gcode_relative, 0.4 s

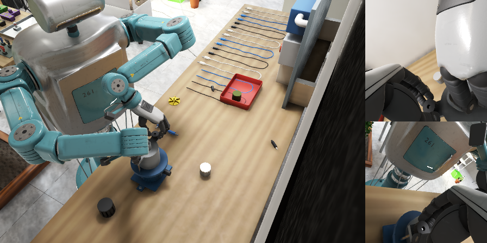R 505 -94 175, 0 1 -100, -86 52 1, 21, tips 15 28 124, 21 64 126, 4 64 125. L 478 9 175, 0 0 -100, -80 -60 0, 21, tips 15 -28 124, 21 -64 125, 4 -65 125. Camera 1016 -354 920, -50 46 -73, 70 71 -3

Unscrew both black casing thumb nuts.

T1 G91 G1 X0.4 Y-0.1 Z0.0 A-0.1 B-0.3 C0.1 S29.4
T1 M100 (thumb) 0.1 -4.3 0.4
T1 M100 (index) 0.1 5.2 0.2
T1 M100 (middle) -0.1 4.5 0.1
T2 G91 G1 X-0.1 Y0.3 Z-0.1 A0.0 B0.0 C0.0 S26.5
T2 M100 (thumb) -0.2 2.5 0.2
T2 M100 (index) 0.2 -2.2 0.2
T2 M100 (middle) -0.1 -2.2 0.3
